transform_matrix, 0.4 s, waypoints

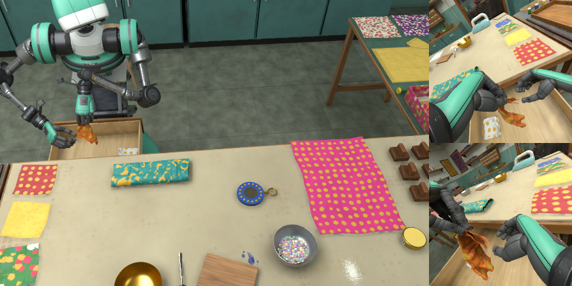R 453 -85 893, -8 86 -50, 100 9 0, 22, tips 15 28 125, 21 65 125, 4 66 125, -12 67 122, -28 69 109. L 435 -34 969, 1 -21 -98, -100 -8 0, 0, tips 15 -40 125, 22 -50 126, 3 -50 126, -13 -47 122, -28 -49 110. Base. Camera 1759 421 2270, -66 8 -75, 10 99 1
right matrix: -0.039 0.996 -0.077 0.453 0.497 0.086 0.864 -0.085 0.867 -0.004 -0.498 0.893; gripper: 0.022; thumb: 0.015 0.028 0.125; index: 0.021 0.065 0.125; middle: 0.004 0.066 0.125; ring: -0.012 0.067 0.122; little: -0.028 0.069 0.109
left matrix: 0.076 -0.997 0.012 0.435 -0.975 -0.077 -0.209 -0.034 0.210 0.004 -0.978 0.969; gripper: 0.000; thumb: 0.015 -0.040 0.125; index: 0.022 -0.050 0.126; middle: 0.003 -0.050 0.126; ring: -0.013 -0.047 0.122; little: -0.028 -0.049 0.110
base: 0.000 0.000 0.000

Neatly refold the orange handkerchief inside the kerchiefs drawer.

right matrix: -0.041 0.996 -0.078 0.452 0.497 0.088 0.863 -0.065 0.867 -0.003 -0.499 0.889; gripper: 0.023; index: 0.021 0.066 0.125; ring: -0.013 0.067 0.122; little: -0.028 0.068 0.109
left thumb: 0.016 -0.054 0.121; index: 0.021 -0.043 0.123; middle: 0.004 -0.047 0.124
